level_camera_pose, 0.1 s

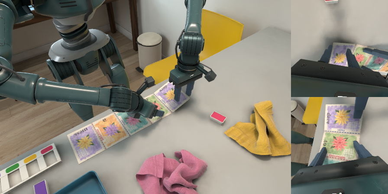R -4 538 476, 40 76 51, 79 0 -62, 86. L 117 509 509, -3 100 -3, -84 -4 -53, 45. Base. Camera 554, -3 71 70, 100 4 0
R499634369540576551579500438086 L529627377497600497416496447045 B500500500

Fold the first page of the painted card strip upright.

R498637369538577552579502439086 L531630378494600497415494447044
